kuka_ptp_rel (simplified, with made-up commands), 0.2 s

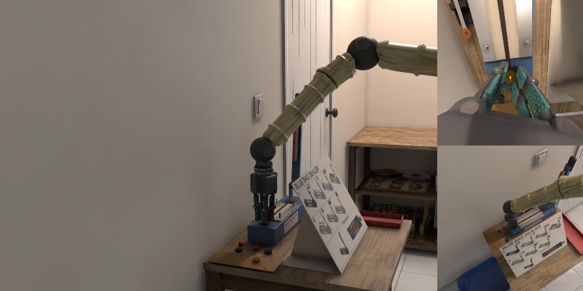R joints 108 46 25 72 -55 -49 -18, 805 -587 95, -1 -1 -100, -39 92 0, 20. Torso joints 757. Base. Camera 1432 1053 691, -27 -94 -19, -96 28 -3

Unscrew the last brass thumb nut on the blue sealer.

PTP_REL {A1 -1.29, A2 1.81, A3 3.76, A4 0.02, A5 -3.51, A6 -1.81, A7 -21.04}
GRIP(16.2)
